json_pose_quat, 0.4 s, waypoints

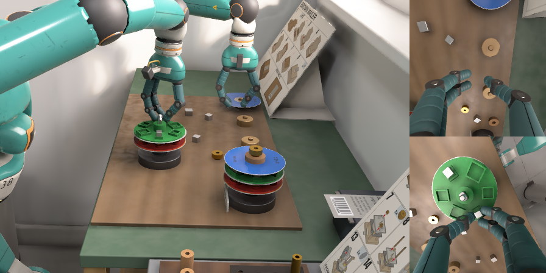R 414 201 105, -7 -1 -100, -91 40 6, 6, tips 0 -13 146, 12 14 148, -12 7 145. L 584 343 96, 0 0 -100, 100 1 0, 22, tips 0 20 146, 12 -20 147, -12 -19 146. Base. Camera 571 -882 567, -5 90 -43, 100 7 5
{"right": {"position": [0.414, 0.201, 0.105], "rotation": [0.031, 0.547, -0.836, -0.015], "gripper": 0.006, "thumb": [0.000, -0.013, 0.146], "index": [0.012, 0.014, 0.148], "middle": [-0.012, 0.007, 0.145]}, "left": {"position": [0.584, 0.343, 0.096], "rotation": [0.001, -0.705, -0.709, -0.001], "gripper": 0.022, "thumb": [0.000, 0.020, 0.146], "index": [0.012, -0.020, 0.147], "middle": [-0.012, -0.019, 0.146]}, "base": [0.000, 0.000, 0.000]}

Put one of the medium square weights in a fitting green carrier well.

{"right": {"position": [0.415, 0.200, 0.120], "rotation": [0.031, 0.544, -0.839, -0.015], "gripper": 0.019, "thumb": [0.000, -0.019, 0.146], "index": [0.012, 0.019, 0.147], "middle": [-0.012, 0.017, 0.146]}, "left": {"thumb": [0.000, 0.021, 0.146]}}
